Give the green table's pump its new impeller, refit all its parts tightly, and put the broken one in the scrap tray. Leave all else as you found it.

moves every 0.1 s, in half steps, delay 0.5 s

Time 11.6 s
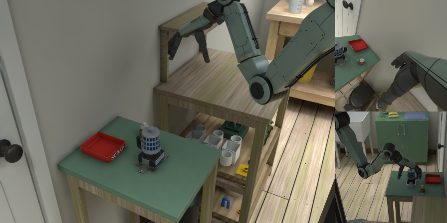C532 R522623541500600500403500523115t519487648i527625649m505626650r484626645e584626487

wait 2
Ri501500500m501500500r500488501
Ri502500500m502500500r500451492
Ri503500500m502500500r502430465
Rm502500500r503442438
Rr503474446
hold
Rr500500492
Ri500499500
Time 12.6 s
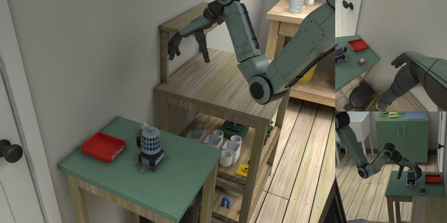C532 R522623541500600500403500523115t519487648i529625649m507626650r483590642e584626487

R497504490500502500500t500504501i500494501m500496500
R494510475500504502500t500507501i500491501m500493500
R491516464497512506500t500509501i500489500m500490500
R490518458492522511500t500510500i500491500m500490500
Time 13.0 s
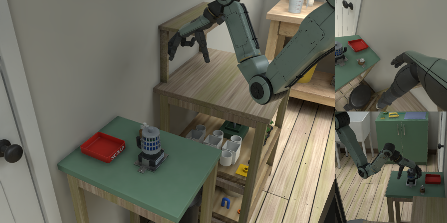C532 R522623541500600500403500523115t519487647i530625649m508626650r486548581e584626487

R490522456492528513500t500505500i500497500m500495500
R491524454492530515500t500504500i500498500m500495500
R489522452490530515500t500505501i500498500m500498500r500500499
R489522450490530515500t500519501i500490501m500491500r500501497
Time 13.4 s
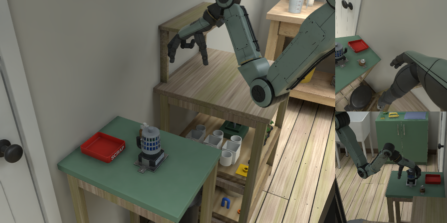C532 R521625538499600500403499525106t520493649i530617650m508620650r486548580e584627484

R489524452492532515500t500502500i500499500m500498500r500501500
R489524452492532515500t500509500i500495500m500494500r500500499
R489524452489530517500t500492499i500504499m500502500r500500501
R491524452489530517500
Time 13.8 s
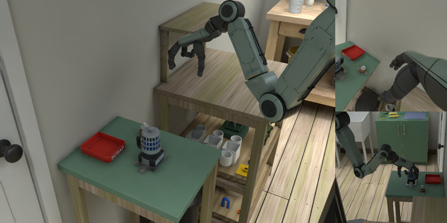C532 R518630526486599494413491549090t520501649i530610650m508611650r486548580e591635468

R491524450492532515500r500500501
R489524450492532515500
R487524450492530515500m500501500
R487524452490530515500
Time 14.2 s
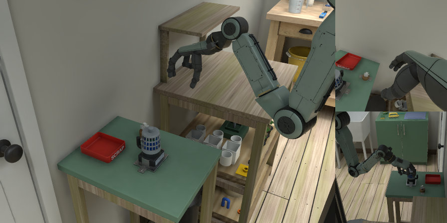C532 R514635515473596492429486569076t520510650i530605650m508606650r486549579e601638453

R489526452490532515500
R489526452490532515500
R487524450489530517500
R487524450489530517500
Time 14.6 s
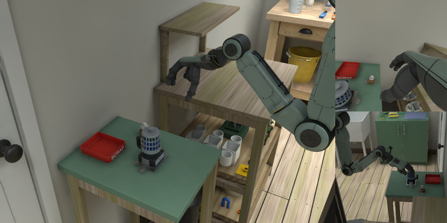C532 R511640504460592494450484585086t520504649i530608650m508609650r486549580e613639442

R487526450490532515500
R487526452490532515500
R485526451490532515500
R485526451490532515500
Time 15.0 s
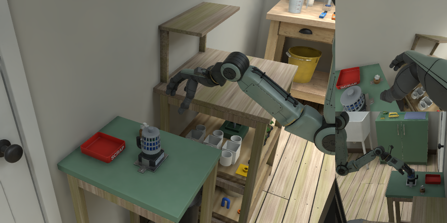C532 R508645493449586498474486596086t520503649i530608650m508609650r486549580e623638439

R485526451490530515500
R484524455490528513500
R485522461493520509500
R484518469495510505500
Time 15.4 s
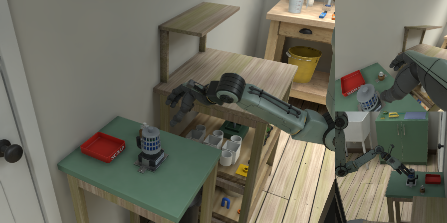C532 R505650484441580505497491600086t520503649i530609650m508609650r486549580e625638442

R489512480
R495506491498500500500
hold
R500500500
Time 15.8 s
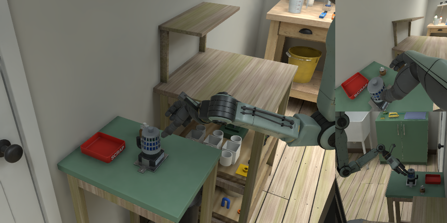C532 R502655474434574515520498598086t520503649i530609650m508609650r486549580e620639446

hold
hold
R490506503t500502500i500497500m500498500
R479512505t500505500i500494500m500495500
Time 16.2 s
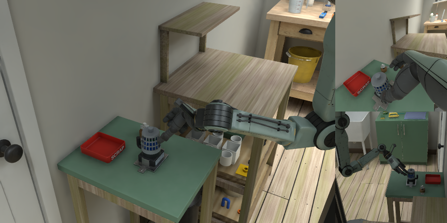C532 R500658470434573516523500597086t520503649i530609650m508609650r486549580e616639446

R475516504
R473518504t500505500i500494500m500495500
R473518506t500504500i500494500m500495500
R473516506t500504500i500495500m500495500
R477514507t500504500i501495500m500495500
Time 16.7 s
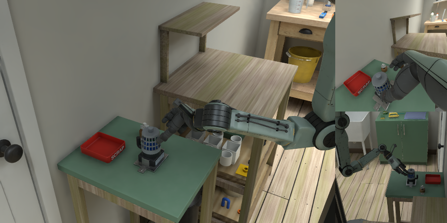C532 R498659471434573516523500597084t520504649i530607650m508608650r486549580e615639445

R481512505t499504500i501495500m500495500
R490506503t499504500i500495500m500495500
Rt500504500i500495500m500495500
R500500500t500504500i500495500m500495500
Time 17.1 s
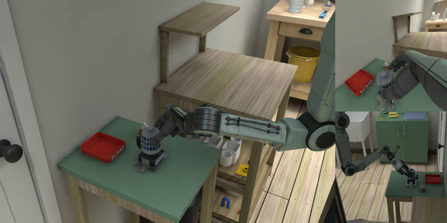C532 R491663472434573515523500597069t520511649i530598650m508601650r486549580e609639444

Rt500504500i500501500m500495500
Rt501509499i499496500m500496499
Rt502530494i498485497m500487496r500500497
Rt504548485i498475494m499477492r500500496
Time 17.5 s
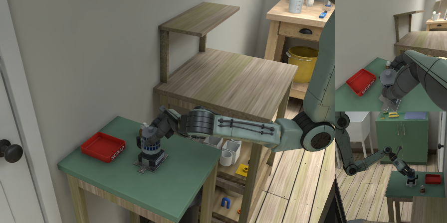C532 R489665473434573515523500597059t519516649i531593650m508594650r486549580e607639444

Rt505553482i498472493m499474491
Rt506554480i497470492m499472490r500500497
R502500500500502500500r500500497
Rr500500497
Rr500501497
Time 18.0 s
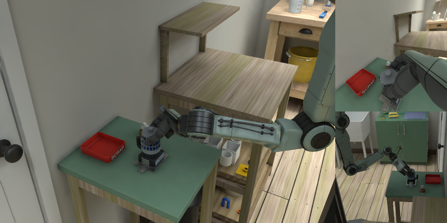C532 R488665473434573516523500597054t519519648i531591650m508592650r486549578e607639444

hold
Rr500501497
R502498500
R502490500r500501497e500490500
R500474500e500474500
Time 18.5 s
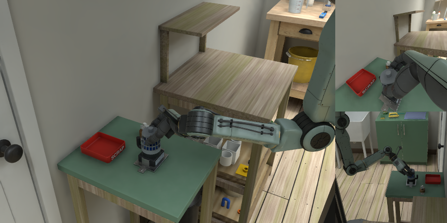C532 R488665473434573516523500597052t519520649i531591650m508592650r487549573e607639444

R502454500e500462500
R504442499e500458500
R502448500e498458500
R498456500e500460500
R498462500e500460500
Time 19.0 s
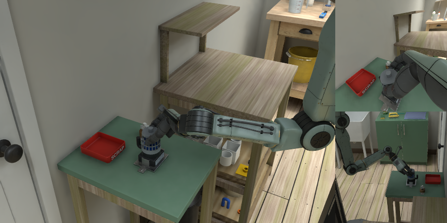C532 R488663473434574516523500597052t519520649i531591650m507592649r486551568e607636444

R498464500e500460500
R500472500e502460500
hold
hold
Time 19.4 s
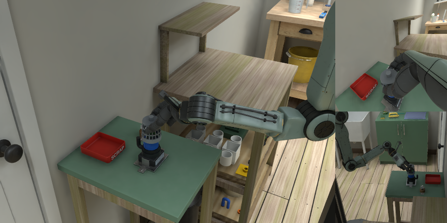C532 R489652473434573516523500597052t520520649i531591650m507592649r486551568e606629444

hold
hold
hold
R505488491
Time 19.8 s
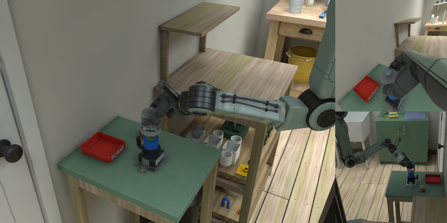C532 R489645473434573516523500597052t520520649i531591650m507592649r486551568e606620444

R509480477
R519490454
R526506433498500500500
R529528425
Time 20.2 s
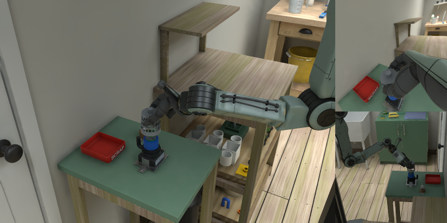C532 R488646473434573516523500597052t520520649i531591650m507592649r486551568e607620444

R527550425498498498500
R523572437
R519584452
R515590468498500498500
